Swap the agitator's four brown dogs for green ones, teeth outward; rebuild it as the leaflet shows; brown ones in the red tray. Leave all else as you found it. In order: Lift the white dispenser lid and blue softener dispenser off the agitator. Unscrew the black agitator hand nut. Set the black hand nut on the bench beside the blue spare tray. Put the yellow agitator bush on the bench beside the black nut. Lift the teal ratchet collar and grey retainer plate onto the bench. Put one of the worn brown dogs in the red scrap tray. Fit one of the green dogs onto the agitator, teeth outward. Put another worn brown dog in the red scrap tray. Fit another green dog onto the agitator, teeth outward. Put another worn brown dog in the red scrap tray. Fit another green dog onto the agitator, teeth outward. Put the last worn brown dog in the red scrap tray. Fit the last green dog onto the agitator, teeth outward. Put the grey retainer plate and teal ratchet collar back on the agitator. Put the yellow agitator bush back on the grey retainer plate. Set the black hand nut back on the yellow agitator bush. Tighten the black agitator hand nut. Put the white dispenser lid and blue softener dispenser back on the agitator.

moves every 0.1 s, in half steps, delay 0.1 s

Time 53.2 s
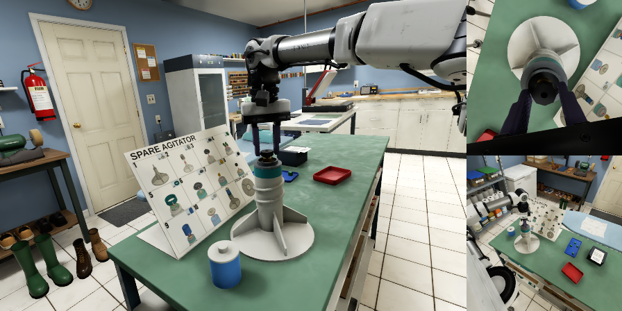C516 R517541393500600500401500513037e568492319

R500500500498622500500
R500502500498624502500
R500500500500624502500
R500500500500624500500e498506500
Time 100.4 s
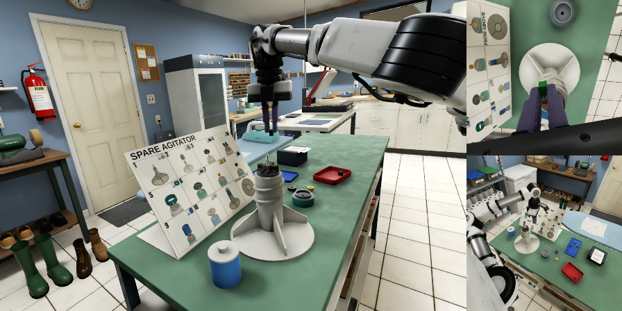C516 R520529404500600500592500460010e562494327

R462510403498536500500e531510450
R471522428500526500500e531498462
R483534459500516500500e520500475
R491538481e509506487
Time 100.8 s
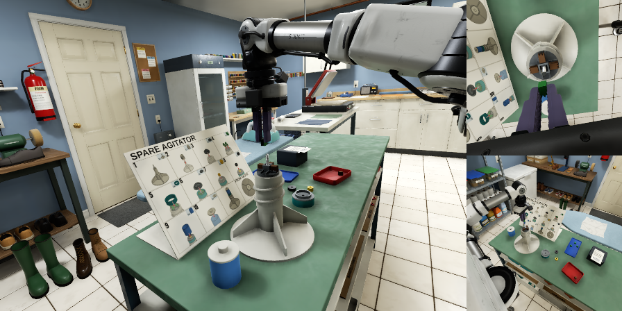C516 R514533388500600500582500443010e568495318

R496528496e500510494
hold
hold
hold
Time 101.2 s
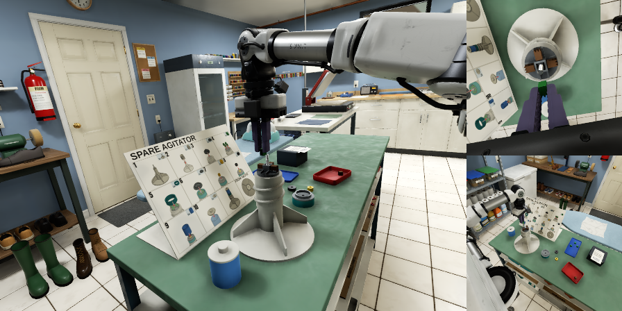C516 R514537388500600500582500443010e568496317

R500520500
R500540500
R500550500
R500544500
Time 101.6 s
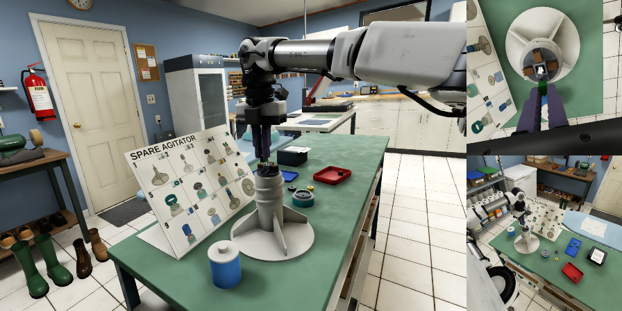C516 R514543388500600500582500443010e568499316

R500528500
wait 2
R500500500
R500502500
R500506500
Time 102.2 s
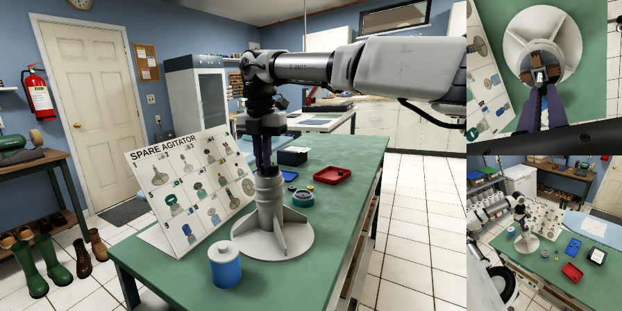C516 R514547388500600500582500443010e567501316

R500512500
R500514500
R502514502
hold
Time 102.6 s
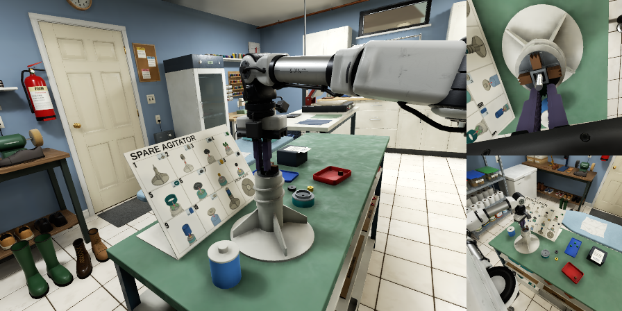C516 R514549388500600500582500443010e567502315

R500510502
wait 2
R502504502
R504500504498500500508
hold
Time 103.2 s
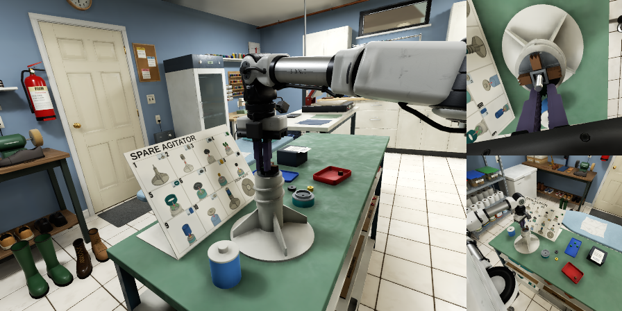C516 R514549388500600500582500443010e567502316

hold
R500500502
hold
hold
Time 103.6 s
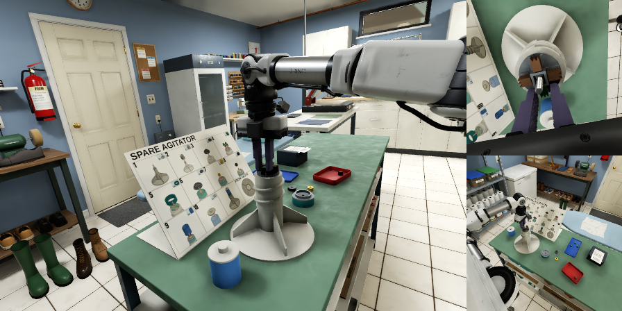C516 R514549388500600499582500443018e567502316

R500496500
R500480498
R500460498
R502452502
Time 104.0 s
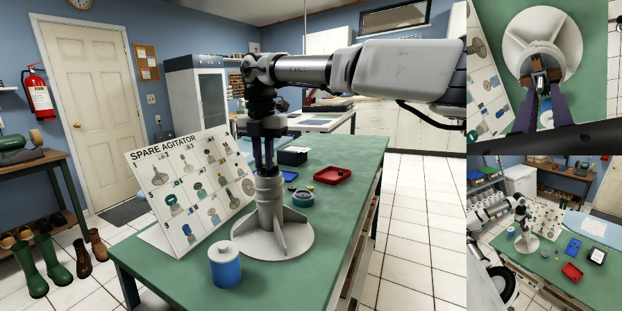C516 R514546388500600500582500443018e567500316

R509454513
R520468531
R531482544
R527500540
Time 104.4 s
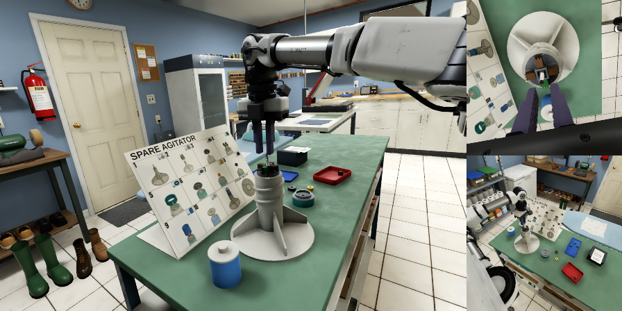C516 R517538392500600500582500443018e566496319

R518510525
R507510511
hold
hold
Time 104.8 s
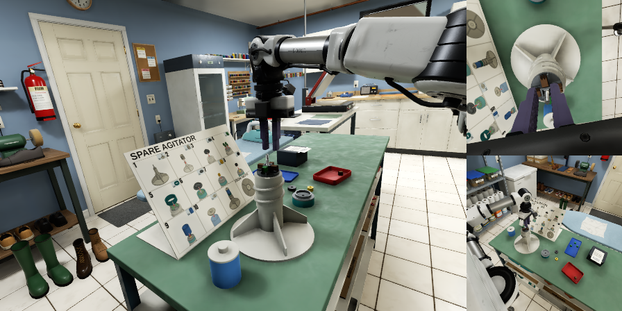C516 R520539397500600499582500443018e566496320

hold
R500514500
R500528502
R500538502
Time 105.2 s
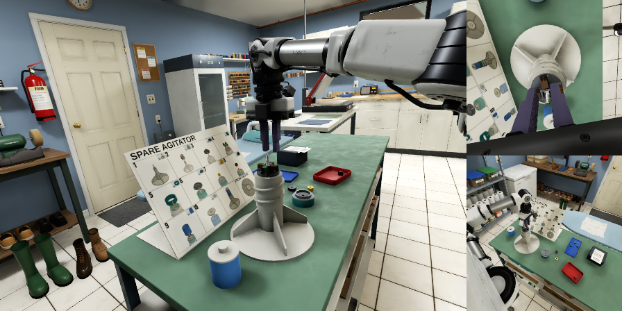C516 R521542397500600499582499443018e565497320

R500540500
R502534498
R500522500
R500510500
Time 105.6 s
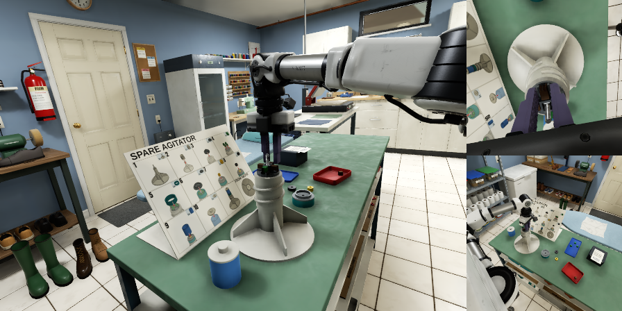C516 R521549397500600499582499443018e565500319

R500504500
hold
R500500500502502500491
hold
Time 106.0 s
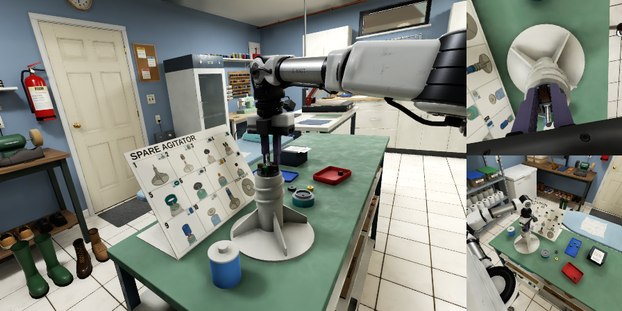C516 R521549397500600500582500442018e565501319

R500500500500500500500
hold
hold
R500500500500500500497
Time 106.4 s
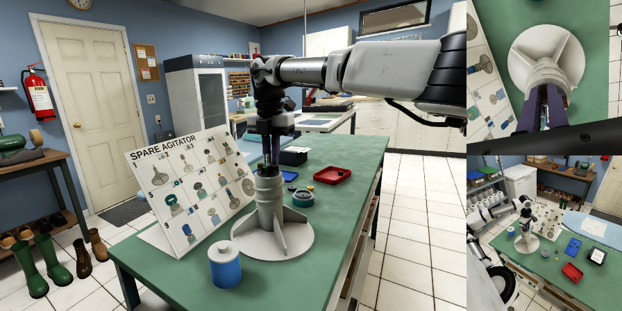C516 R521549397500600500582500442010e565501319

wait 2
R500480500
R500458500
R502434502
R508424507
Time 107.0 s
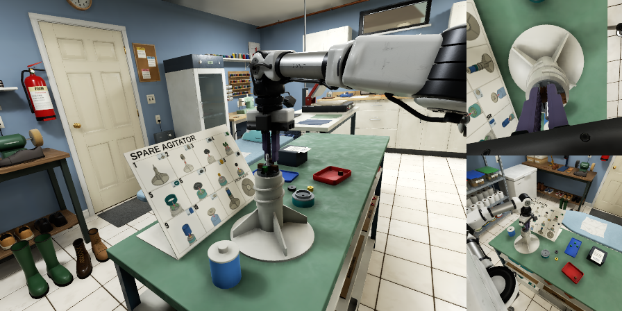C516 R521543397500600500582500442010e565497320

R520436523
R535458540
R556480564500502500500
R571496581
